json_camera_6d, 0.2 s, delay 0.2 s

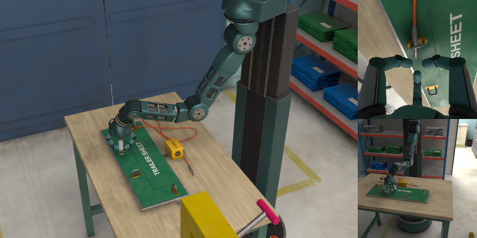R -245 137 2082, 0 83 55, 91 23 -34, 22, tips 0 -19 137, 17 10 136, -17 10 136. Base. Camera 2148, 0 -83 -56
{"arm": {"position": [-0.245, 0.137, 2.082], "rotation": [0.408, -0.506, 0.760, 0.913, 0.226, -0.339], "gripper": 0.022, "thumb": [0.000, -0.019, 0.137], "index": [0.017, 0.010, 0.136], "middle": [-0.017, 0.010, 0.136]}, "base": [0.000, 0.000, 0.000]}

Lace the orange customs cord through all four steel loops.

{"arm": {"position": [-0.248, 0.160, 2.099], "rotation": [0.392, -0.519, 0.760, 0.920, 0.214, -0.328], "gripper": 0.022, "thumb": [0.000, -0.020, 0.137], "index": [0.017, 0.010, 0.136], "middle": [-0.017, 0.009, 0.136]}, "base": [0.000, 0.000, 0.000]}
